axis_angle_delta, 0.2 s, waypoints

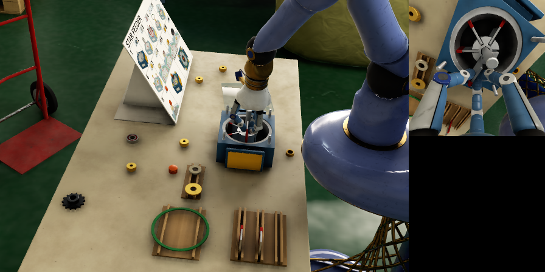R 380 28 103, 4 -6 -100, -98 -21 -3, 1, tips 0 -12 144, 6 3 143, -6 4 143. Base. Camera 167 1191 980, 22 -76 -61, -95 -31 4

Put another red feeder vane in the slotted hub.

position: 0.0 -0.1 -0.2; rotation: 0.99 0.16 -0.02 1.0; gripper: 0.0; thumb: 0.0 1.0 -0.5; index: -1.1 -0.7 -0.7; middle: 1.0 -0.7 -0.7
